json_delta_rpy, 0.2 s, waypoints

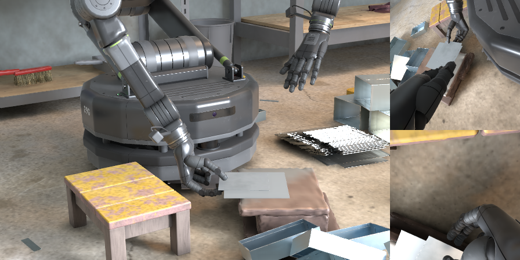R 409 -76 82, 65 67 -35, -24 -25 -94, 23, tips 15 28 124, 24 66 125, 6 65 126, -10 40 66, -22 40 59. L 286 281 262, -6 13 -99, -41 90 14, 29, tips 55 -104 75, 26 -142 100, 4 -153 102, -18 -145 97, -39 -121 88. Camera 1593 -786 657, -84 46 -30, 49 87 -2

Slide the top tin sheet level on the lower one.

{"right": {"position": {"x": -12.0, "y": -12.6, "z": 11.4}, "rotation": {"roll": 0.2, "pitch": -0.4, "yaw": 0.0}, "thumb": {"thumb_x": -0.1, "thumb_y": -0.1, "thumb_z": 0.0}, "index": {"index_x": 0.8, "index_y": 0.2, "index_z": -0.1}, "middle": {"middle_x": -0.7, "middle_y": -0.7, "middle_z": 0.0}, "ring": {"ring_x": 0.0, "ring_y": -0.1, "ring_z": -0.3}, "little": {"little_x": 0.1, "little_y": 0.0, "little_z": 0.0}}, "left": {"position": {"x": 0.2, "y": 0.0, "z": 0.0}, "rotation": {"roll": 0.1, "pitch": 0.0, "yaw": 0.0}, "index": {"index_x": 0.8, "index_y": -2.8, "index_z": -3.8}, "middle": {"middle_x": 0.3, "middle_y": 0.8, "middle_z": 0.7}, "ring": {"ring_x": -0.1, "ring_y": 0.0, "ring_z": 0.0}, "little": {"little_x": -0.4, "little_y": -2.5, "little_z": -3.6}}}
